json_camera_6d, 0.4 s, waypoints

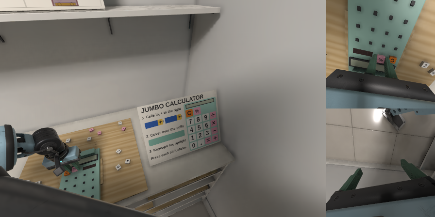R 332 845 542, 0 75 66, -64 -51 58, 110. L -398 268 585, 1 75 66, -94 24 -26, 21. Base. Head 12 41. Camera 1438, 0 -76 -66
{"right": {"position": [0.332, 0.845, 0.542], "rotation": [-0.769, 0.422, -0.480, -0.639, -0.508, 0.578], "gripper": 0.110}, "left": {"position": [-0.398, 0.268, 0.585], "rotation": [0.350, 0.612, -0.709, -0.937, 0.236, -0.258], "gripper": 0.021}, "base": [0.000, 0.000, 0.000], "head": [0.210, 0.715]}

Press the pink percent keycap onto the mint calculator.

{"right": {"position": [0.332, 0.845, 0.542], "rotation": [-0.769, 0.422, -0.480, -0.639, -0.508, 0.578], "gripper": 0.110}, "left": {"position": [-0.398, 0.271, 0.589], "rotation": [0.353, 0.612, -0.708, -0.936, 0.238, -0.261], "gripper": 0.000}, "base": [0.000, 0.000, 0.000], "head": [0.210, 0.715]}
